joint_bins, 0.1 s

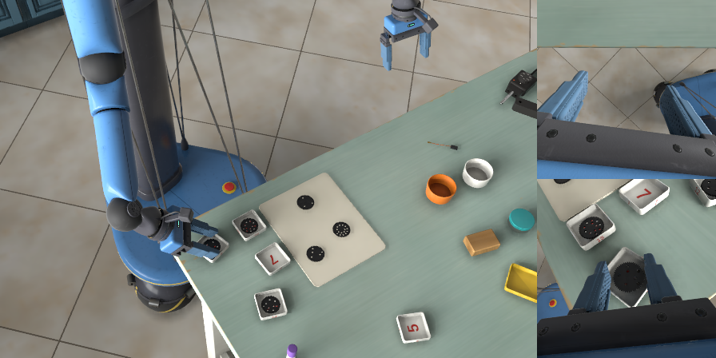R joints 36 -4 71 54 -71 76, 432 -262 24, 52 56 -64, 73 -68 0, 45. L joints 30 4 99 9 -91 124, 468 402 150, 25 -3 -97, -44 -89 -9, 94. Torso joints 845. Base. Camera 989 -751 1342, -36 44 -82, 74 67 3

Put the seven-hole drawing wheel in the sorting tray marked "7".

128 128 128 128 128 128 140 128 128 128 128 128 128 255 128 128 128 128
